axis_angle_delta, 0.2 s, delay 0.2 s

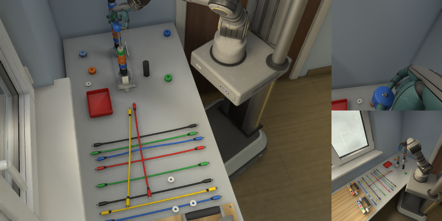R 394 -292 325, 41 17 -90, 39 -92 0, 18, tips 15 18 91, 14 58 92, 6 38 53. Base. Camera 915 683 1344, -35 -45 -82, -79 61 0

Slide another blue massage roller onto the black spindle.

position: 0.1 0.0 -4.2; rotation: 0.79 0.57 0.22 0.3; gripper: 0.3; thumb: 0.0 0.4 -0.2; index: 0.1 -0.7 -0.2; middle: 0.0 0.0 0.0
base: 0.0 0.0 0.0
